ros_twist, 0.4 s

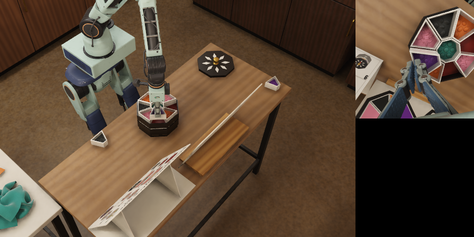R 466 -72 167, 0 0 -100, -71 71 0, 2. Base. Camera 1229 -830 1479, -41 47 -78, 75 66 1

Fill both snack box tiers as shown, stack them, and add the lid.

twist: {linear: {x: -0.003, y: -0.002, z: -0.078}, angular: {x: 0.00, y: 0.00, z: 0.00}}
gripper: {position: 0.000}
cmd_vel: {linear: {x: 0.000, y: 0.000}, angular: {z: 0.000}}
